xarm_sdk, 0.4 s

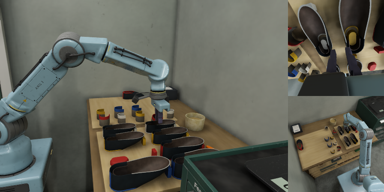R 646 -107 100, 5 0 -100, 0 -100 0, 22. Camera 357 -820 416, 29 92 -28, 96 -29 3
arm.set_servo_cartesian([645.5, -106.9, 100.4, 179.9, -3.1, -0.2])
arm.set_gripper_position(262)

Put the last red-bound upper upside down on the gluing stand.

arm.set_servo_cartesian([645.5, 7.0, 99.4, 181.2, -6.5, -0.6])
